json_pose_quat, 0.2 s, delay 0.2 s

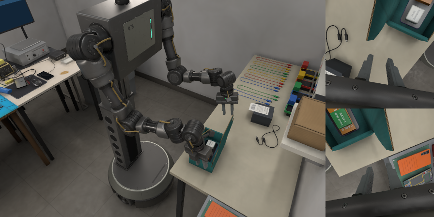R 560 -190 164, 25 6 -97, 96 -16 24, 30. L 549 190 164, 25 -5 -97, -95 -21 -24, 30. Base. Camera 713 -728 997, -40 62 -68, 85 53 -2
{"right": {"position": [0.560, -0.190, 0.164], "rotation": [0.059, 0.751, 0.647, 0.116], "gripper": 0.030}, "left": {"position": [0.549, 0.190, 0.164], "rotation": [0.062, -0.771, 0.624, -0.115], "gripper": 0.030}, "base": [0.000, 0.000, 0.000]}

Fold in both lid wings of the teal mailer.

{"right": {"position": [0.592, -0.172, 0.155], "rotation": [-0.040, 0.694, 0.715, 0.078]}, "left": {"position": [0.580, 0.171, 0.155], "rotation": [-0.036, -0.719, 0.690, -0.077]}}
